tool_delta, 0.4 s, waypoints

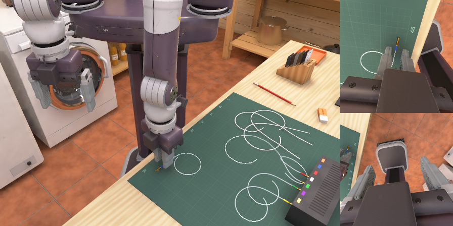R -231 386 494, 0 100 0, -99 0 11, 94. L -21 558 476, 2 100 2, -70 0 71, 21. Camera 582, -1 65 76, 100 1 0

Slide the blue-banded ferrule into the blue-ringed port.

R500500500 L500499511500500500500
